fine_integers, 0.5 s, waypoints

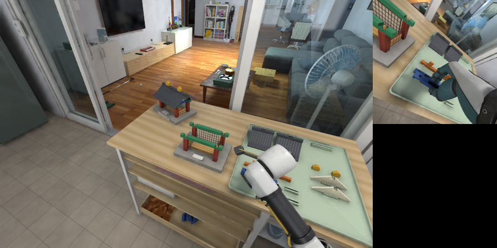R 405 -406 84, 0 0 -100, 72 -70 0, 11, tips 15 33 124, 24 60 125, 7 60 125, -10 40 59, -21 39 53. Base. Camera 91 -29 630, 77 -22 -60, -27 -96 1
40517,-40647,8449,28930,12198,49,1128,1535,3349,12424,2364,5978,12533,670,5977,12496,-995,3994,5919,-2119,3936,5322,0,0,0

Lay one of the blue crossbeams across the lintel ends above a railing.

40503,-40599,8914,28934,12206,45,0,1706,4760,11975,2246,5317,12290,591,5351,12222,-999,4099,5675,-2133,4081,5147,71,0,-9
